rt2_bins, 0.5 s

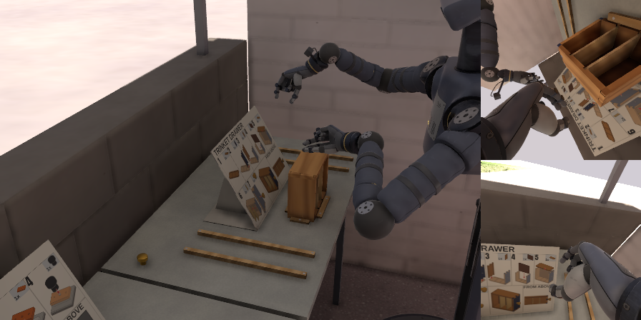R 578 -327 314, 30 35 -89, 84 -54 7, 33, tips 15 14 124, 15 80 125, 6 44 75, -10 40 66, -22 39 60. L 482 -34 255, 97 -2 -23, 5 99 11, 21, tips 15 -29 124, 24 -65 125, 6 -65 125, -10 -40 66, -22 -39 59. Base. Camera 440 1439 946, 15 -88 -45, -99 -16 -3

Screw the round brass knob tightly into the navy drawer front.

0 129 128 128 128 128 128 167 128 128 128 128 128 128 128 128 128 128 128 128 128 128 128 128 129 128 128 128 128 199 128 128 128 128 128 128 128 128 128 128 128 128 128 128 128 201 138 187
